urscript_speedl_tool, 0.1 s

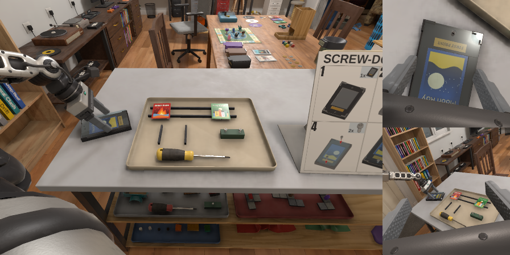R 278 -9 133, -66 15 74, 75 5 66, 110. L -278 400 470, 42 89 17, 37 0 -93, 84. Base. Head 34 43. Camera 431, 0 68 73, 100 0 0

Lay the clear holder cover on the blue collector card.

speedl(in_tool([0.000, 0.000, 0.000, 0.00, 0.00, 0.00]), a=5) # right
rq_move(0) # right
speedl(in_tool([-0.006, -0.001, 0.008, 0.00, 0.00, 0.00]), a=5) # left
rq_move(83) # left
set_base([0.000, 0.000, 0.00])
set_head([0.00, 0.00])
